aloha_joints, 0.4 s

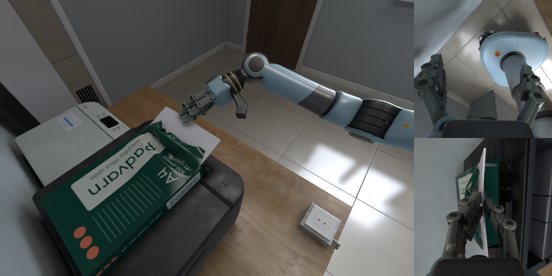R joints 40 56 59 92 -61 27, 636 -612 1086, 86 31 -41, -31 -32 -90, 3. L joints -12 0 125 0 -111 0, 283 241 759, 0 0 -100, 0 -100 0, 104. Torso joints 440. Camera 586 -201 1471, -1 -65 -76, -100 6 -4
[-0.205, 0.001, 2.187, 0.001, -1.942, 0.001, 1.00, 0.696, 0.977, 1.029, 1.611, -1.067, 0.464, 0.03, 0.440]

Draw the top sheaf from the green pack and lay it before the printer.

[-0.206, 0.001, 2.187, 0.001, -1.941, 0.000, 1.00, 0.779, 1.105, 1.031, 1.542, -1.246, 0.517, 0.00, 0.440]
